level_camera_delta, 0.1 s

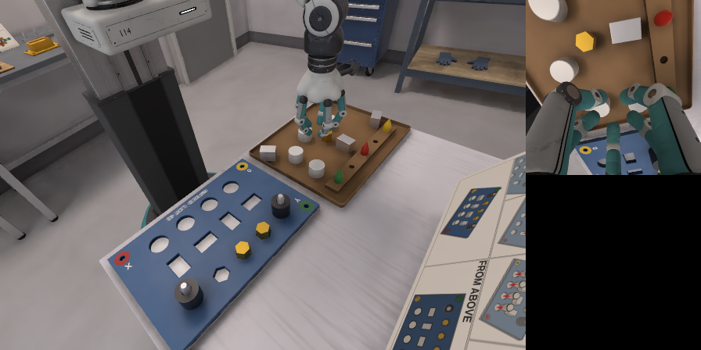R 104 403 557, 0 100 -1, -39 -1 -92, 36, tips 0 -25 146, 25 -8 146, 15 21 147, -15 21 147, -25 -8 147. Camera 513, -6 71 70, 100 8 0

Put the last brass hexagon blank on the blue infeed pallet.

R525513542501503499499t500500500i499501500m500500500r500500500l501501500
